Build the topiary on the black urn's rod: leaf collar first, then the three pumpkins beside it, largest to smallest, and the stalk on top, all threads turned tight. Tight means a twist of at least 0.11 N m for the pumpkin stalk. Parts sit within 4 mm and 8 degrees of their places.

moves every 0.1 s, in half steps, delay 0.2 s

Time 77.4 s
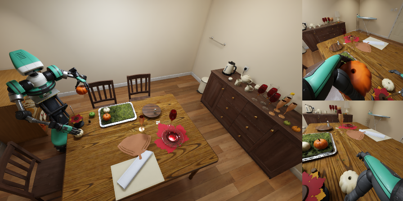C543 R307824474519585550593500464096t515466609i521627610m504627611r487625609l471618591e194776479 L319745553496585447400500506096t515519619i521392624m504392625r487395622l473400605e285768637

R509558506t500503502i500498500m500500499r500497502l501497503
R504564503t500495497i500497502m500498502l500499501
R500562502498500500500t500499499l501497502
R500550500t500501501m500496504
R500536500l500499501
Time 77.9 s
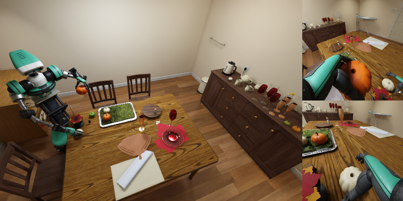C543 R309838476519585550593500464096t515471614i521619616m504620617r488618615l472616593e200779486 L319745553496585447400500506096t515519619i521392624m504392625r487395622l473400605e285768637

R500518500t500504502m500499500
Rt500504501i500497501m500498500 Lt498491502
R500500500t500501500i501500500m500499500
Rt500500501
hold
hold
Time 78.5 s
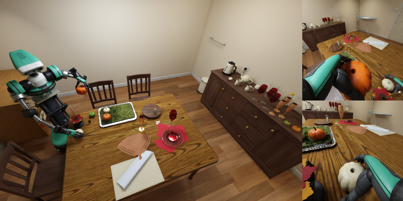C543 R309844476519585549593500464096t515477616i521616618m504617619r488618615l472615594e202779489 L319745553496585447400500506096t515519619i521392623m504392625r487395622l473400605e285768637

hold
Rt500506503i499494504m500495504r500494504l500495504
Rt500511506i499489507m500489507r500488507l500490508
Rt500512506i500487507m500488506r500487506l500490508
Ri500486505m500487503r500487503l501490506
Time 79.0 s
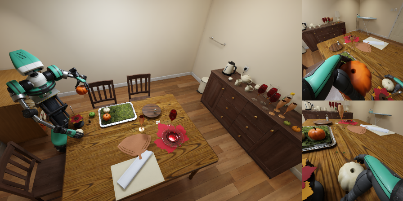C543 R309843476519585549593500464096t515481620i521613621m504613622r488613618l472610598e202779489 L319745553496585447400500506096t515519619i521392623m504392625r487395622l473400605e285768637

Rt500510502i500488502m500487500r500488501l501490505
Rt500511501i500498500m500488500r500488500l500491505
Rt500499500m500499500r500495500l499498501
Rt500504502i500497502m500500501
Rt500511503i500492502m500498501r500499500
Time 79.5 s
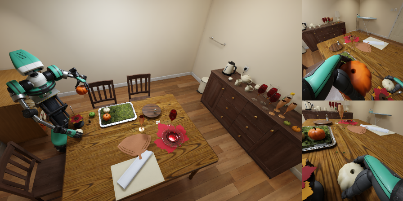C543 R309844476519585549593500464094t515491623i521601625m504599625r488596621l472595607e202779489 L319745553496585447400500506096t515519619i521392623m504392625r487395622l473400605e285768637

Rt500519504i500489503m500496501
Rt499517503i499491501
Rt499518503i499489501m500492500r500497500l501497501
R500496500t499517503i499488501
R500488500t499516503
R500474500m501493500r500496501
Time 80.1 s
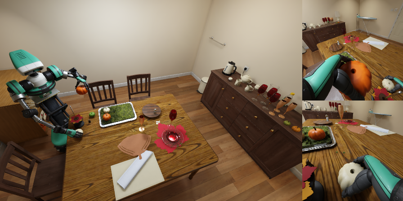C543 R309843476519585549593500464091t515492624i521598626m504599625r487596621l472594607e202779489 L319745553496585447400500506096t515519619i521392623m504392625r487395622l473400605e285768637

R498460502
R496446499
R496434499500502498500i499491501r501498500e472490466
R491422496502508498500
R477412491502516500500
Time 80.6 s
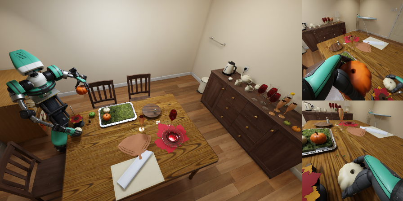C543 R309832476520585549593499463092t515491624i521598626m504599625r487596622l473594607e197779483 L319745553496585447400500506096t515519619i521392623m504392625r487395622l473400605e285768637

R462406486500524500500
R450404484500530500500
R446402483502534500500
R447402481502536500500 Lt497491502
R447402481502538500500 L498500491
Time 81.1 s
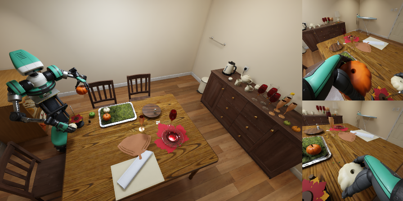C543 R299809471531585543582499443092t515492624i521598625m504599625r488596622l473594607e180775471 L319745553496585447400500506096t515519619i521392623m504392625r487395622l473400605e285768637

R447402481502538500500 L496502477500502500500
R447402481502536500500e464470476 L494504456500506498500
R447404481502536500500e472466478 L492506437500508498500
R447402479502536500500 L489510424500508498500
R447404481502536500500 L489510414500510500500
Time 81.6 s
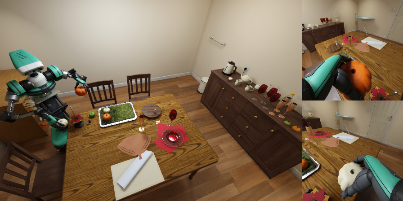C543 R286784466544585530558499418092t515492624i521598625m504599625r488596622l473594607e169768464 L318746545495585447400500510096t514519619i521392624m504392625r487395622l473400605e286768631

R451408482502534500500 L488510416498510500500
R454416485502530502500 L491508425498508498500
R462426486502526502500 L492508439498506498500
R467436489502524500500 L493504454
R475450491500518500500 L495502473500504500500
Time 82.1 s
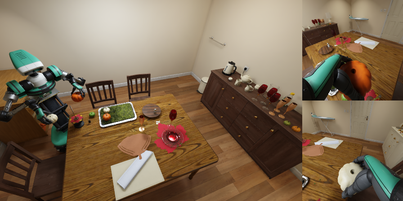C543 R274761461551585516531500405092t515492624i521598625m504599625r488596622l473594607e167761461 L315749525492585448402501518096t514519619i521392624m504392625r487395622l473400605e287767616

R481460494500514500500 L498500489
R486474497500508502500
R494488499
R500496500500500500500
hold
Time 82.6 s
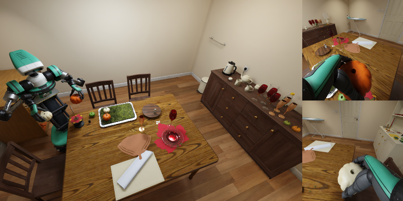C543 R269753459552585510520500402092t515492624i521598625m504599625r488596622l473594607e169758461 L315750521491585448402501519096t514519619i521392624m504392625r487395622l473400605e286767614

Rt500516503r500497501
L491498496
L476498489
L457498479
Ri499490501r500498500 L440498472
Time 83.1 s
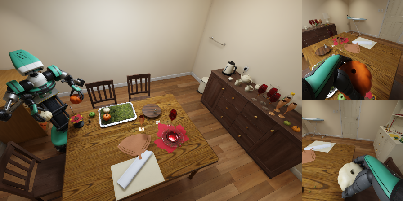C543 R270753459552585510520500402092t515492624i521598625m504599625r487596622l473594607e169758461 L313750520491585448402501519096t514519619i521392624m504392625r487395622l473400605e286767613

L433500466t499491502
L433502466
L446508473
L467514483
L485516493
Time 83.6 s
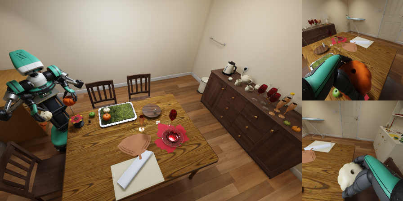C543 R270753459552585511520500402092t515492624i521598625m504599625r487596622l473594607e169758461 L297751512491585448402501519096t515519619i521392623m504392625r487395622l473400605e284768605

hold
L498500502
hold
hold
hold
L500504500500500498500e503498507
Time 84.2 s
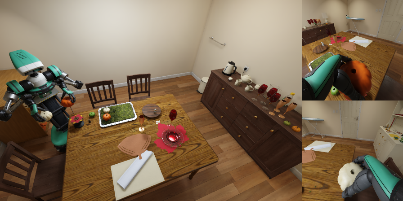C543 R270753459552585511520500402092t515492624i521598625m504599625r487596622l473594607e169758461 L295753511491585448402501519096t515519619i521392623m504392625r487395622l473400605e283770605

L500510500501498496500
L500512500
L500514502
L500516502
L500516502
L500518500
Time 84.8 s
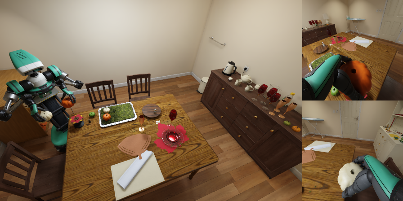C543 R270753459552585511520500402092t515492624i521598625m504599625r487596622l473594607e169758461 L295756511493585448402503518096t515519619i521392623m504392625r487395622l473400605e283771606

L500522500
L500530500
L500540502
L500556502
L500568502
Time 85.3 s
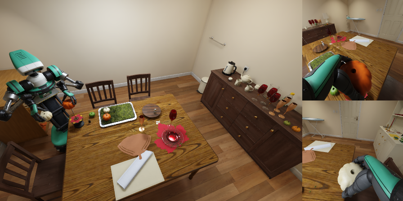C543 R270753459552585511520500402092t515492624i521598625m504599625r487596622l473594607e169758461 L296763511493585448402503518096t515519619i521392623m504392625r487395622l473400605e282775609

L500578500e487530534
Re496494497 L500584500500500498500
L500586502
L500586502
L502586502
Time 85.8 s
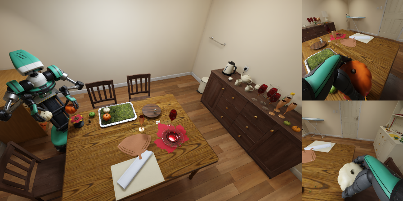C543 R270753459552585511520500402092t515492624i521598625m504599625r487596622l473594607e169757460 L296782511493585448402503519096t515519619i521392623m504392625r487395622l473400605e278783617

L502584502
Rt500515503i498489502r501498500 L502572502t497490502
L500560502
L500544502e493506513
L502530500t501493503i500504502m500505501r501504501
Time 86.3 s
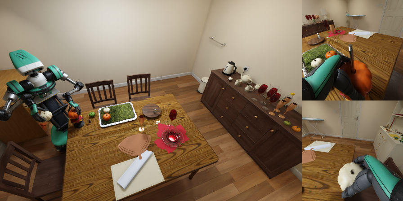C543 R270753459552585511520500402092t515492624i521598625m504599625r487596622l473594607e169757460 L296803511493585448402503519096t516519619i521392624m504392625r487395622l473400605e272790623

L502514500t498498501i500501501m500502501r500501500l500499500
L500504502t499500500i500499500m500499500r500499500
Lt499500499i500498499m500498499r500498499
Lt498501498i500497498m500498498r500497499l500498499
Lt499502499i500497498m500497498r500497498l500498499
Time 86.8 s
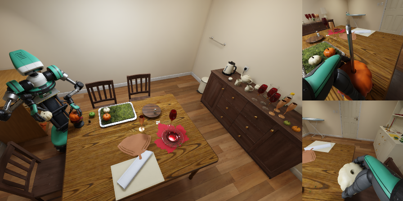C543 R270753459552585511520500402092t515491624i521598626m504599625r488596622l473594607e169757460 L296809511493585448402503518096t517521619i521392623m504392625r487395622l472400605e272790624

Lt500505496i500492495m500493495r500492496l500495497
L500498500t498506496i500492495m500492495r501493495l500492495
Lt498503498r501492495l500488491
Lt499499501r500494496
Lt500497502
